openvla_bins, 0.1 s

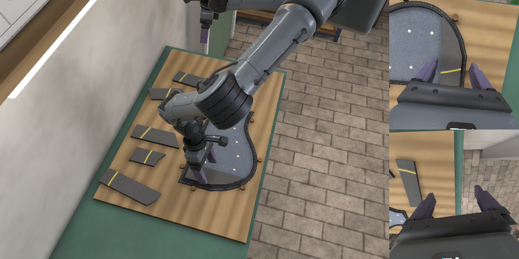R 44 -400 1581, -7 64 77, 13 -76 64, 94. L 41 130 1236, 29 70 66, -39 71 -59, 76. Base. Camera 1111, 3 -63 -78

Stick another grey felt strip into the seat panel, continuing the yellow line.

128 128 128 128 128 128 255 121 130 126 127 145 149 206 128 128 128
